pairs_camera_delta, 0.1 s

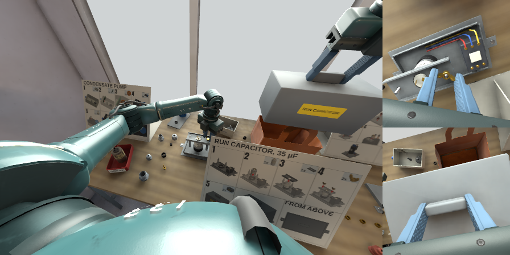R 330 -124 308, 7 48 87, 97 17 -17, 59. L 82 47 615, 1 72 70, 67 52 -54, 28. Base. Head 21 44. Camera 1418, 0 -72 -69

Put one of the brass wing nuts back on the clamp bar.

R: position x=+0 y=-1 z=+0 rotation rx=+0.0 ry=-0.1 rz=+0.0 grip=-10 | L: position x=+1 y=+0 z=+1 rotation rx=+0.0 ry=+0.1 rz=+0.1 grip=+16 | base forward=+0 left=+0 turn_left=+0.0
